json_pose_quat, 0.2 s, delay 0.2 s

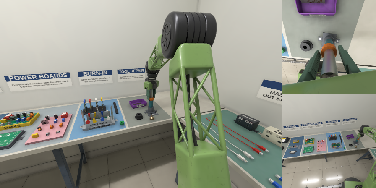R 817 -40 886, 1 0 -100, 51 -86 0, 54. Base. Head -10 22. Camera 31 179 1248, 91 -16 -37, -17 -99 0
{"arm": {"position": [0.817, -0.040, 0.886], "rotation": [0.001, 0.964, 0.265, 0.005], "gripper": 0.054}, "base": [0.000, 0.000, 0.000], "head": [-0.172, 0.382]}

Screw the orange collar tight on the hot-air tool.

{"arm": {"position": [0.818, -0.039, 0.886], "rotation": [0.001, 0.963, 0.269, 0.000], "gripper": 0.014}, "head": [-0.175, 0.382]}
